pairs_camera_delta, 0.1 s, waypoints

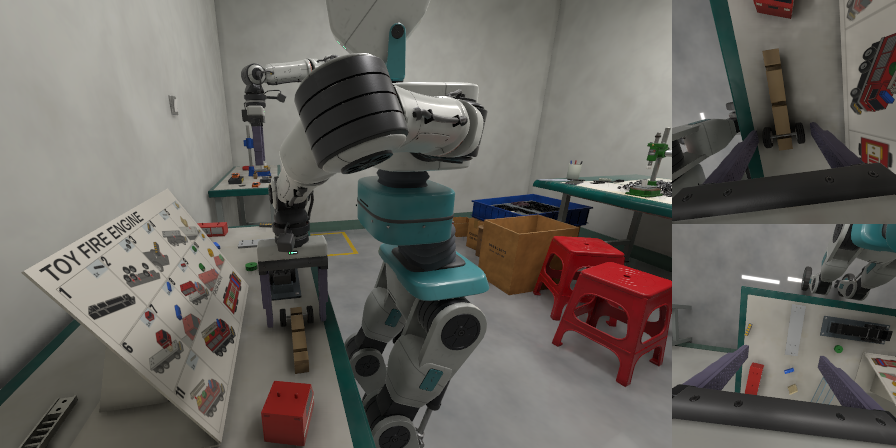R -255 -218 1050, 1 95 30, 17 30 -94, 128. L -81 190 641, 1 95 30, -98 7 -17, 96. Base. Camera 395, -1 -95 -30

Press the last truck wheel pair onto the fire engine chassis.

R: position x=+0 y=+0 z=+0 | L: rotation rx=+0.1 ry=+0.0 rz=+0.0 | base forward=+1 left=+0 turn_left=+0.0
